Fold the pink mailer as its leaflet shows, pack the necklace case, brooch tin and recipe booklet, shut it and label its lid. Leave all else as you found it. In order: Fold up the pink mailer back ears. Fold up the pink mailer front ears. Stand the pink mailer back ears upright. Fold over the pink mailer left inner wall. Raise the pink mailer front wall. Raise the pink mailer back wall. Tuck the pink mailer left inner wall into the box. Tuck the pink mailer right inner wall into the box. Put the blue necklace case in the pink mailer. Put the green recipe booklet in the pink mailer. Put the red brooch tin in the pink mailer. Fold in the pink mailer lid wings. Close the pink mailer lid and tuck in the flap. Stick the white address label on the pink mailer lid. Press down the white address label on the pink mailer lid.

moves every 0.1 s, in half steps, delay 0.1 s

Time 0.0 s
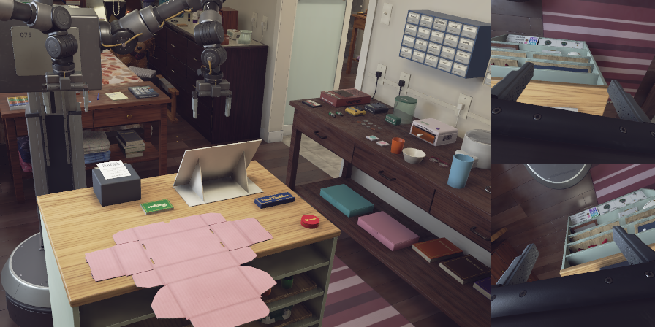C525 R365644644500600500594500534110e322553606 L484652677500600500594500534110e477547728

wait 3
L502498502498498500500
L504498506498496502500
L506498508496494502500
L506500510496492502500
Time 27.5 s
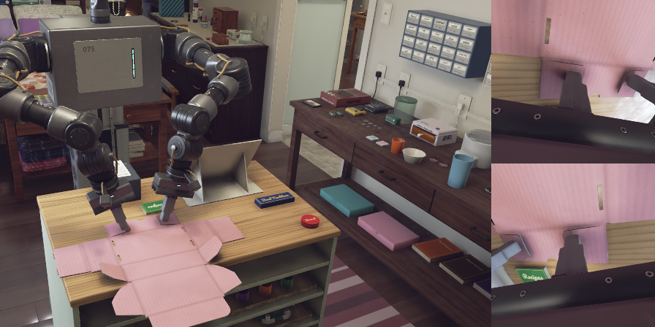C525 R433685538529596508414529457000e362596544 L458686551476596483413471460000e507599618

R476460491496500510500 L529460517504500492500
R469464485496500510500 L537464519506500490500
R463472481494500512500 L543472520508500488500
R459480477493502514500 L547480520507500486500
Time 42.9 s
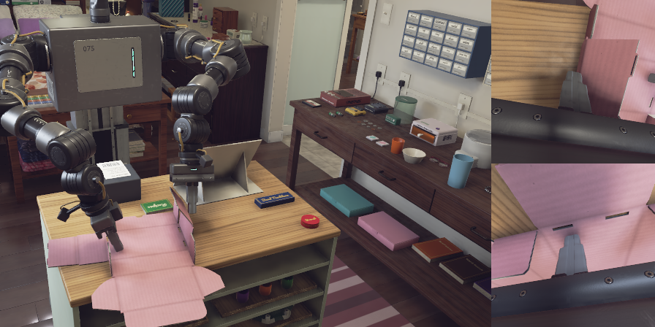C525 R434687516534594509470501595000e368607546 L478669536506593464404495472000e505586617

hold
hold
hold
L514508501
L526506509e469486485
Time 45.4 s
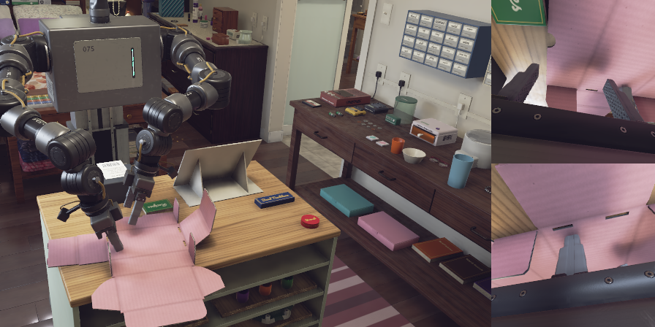C525 R434687516534594509470501595000e368607546 L435682546471594483531493405096e493608611

L504528498
L504522498
R498534508 L506514492
R496536508502498504500 L509514484
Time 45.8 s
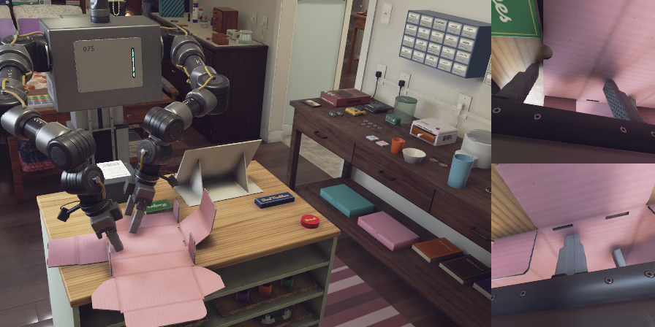C525 R434687516534594509470502595000e368608546 L435687546470594484531494405096e491611611

R494538508 L511514478
R494540510504498504500 L511512478
L511508482
L511502482
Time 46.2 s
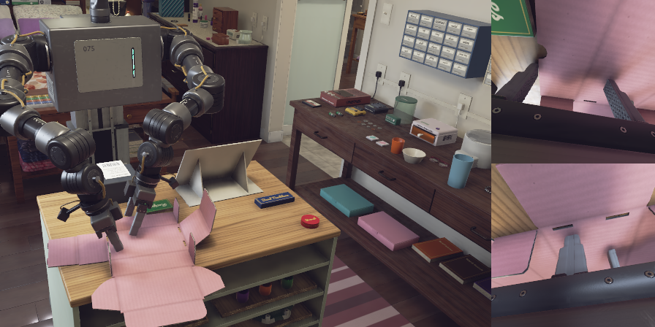C525 R434687516535593508469503595000e367608546 L435687545469594486530496405098e488611610

L511496482
L509488482
L509482482
L507482482
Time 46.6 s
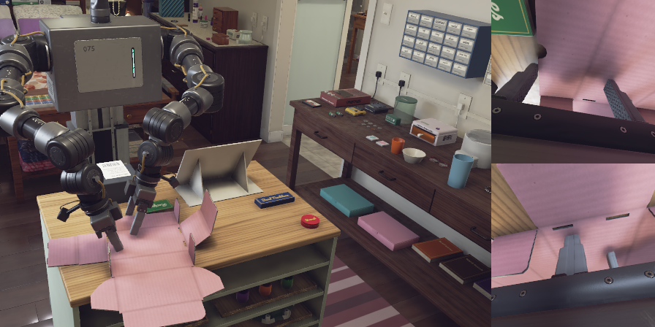C525 R434687516535593508470504595000e367608546 L436686544470594486530496405098e489610610

L502484496
L496492510
L497512516
L499532514
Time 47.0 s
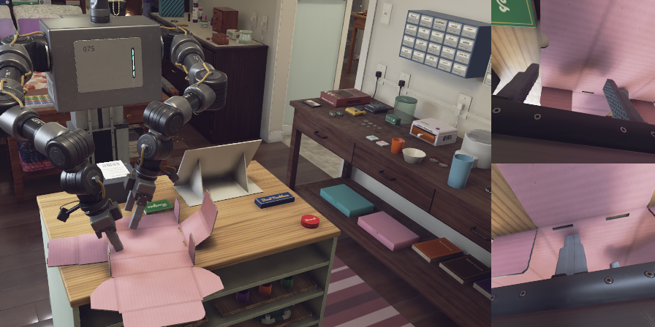C525 R434687516535593508469503595000e367608546 L435682545470594484531494405096e492609611

L502536504
L504530496
L507518486
L509512480
